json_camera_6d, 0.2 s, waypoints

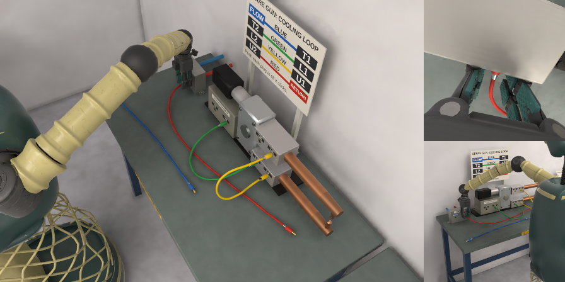R -126 -275 1847, -2 64 77, 51 67 -54, 36. Camera 1321, 1 -63 -78
{"arm": {"position": [-0.126, -0.275, 1.847], "rotation": [0.859, -0.385, 0.338, 0.512, 0.666, -0.542], "gripper": 0.036}}

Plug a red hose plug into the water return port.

{"arm": {"position": [-0.126, -0.275, 1.847], "rotation": [0.860, -0.383, 0.338, 0.511, 0.667, -0.543], "gripper": 0.035}}
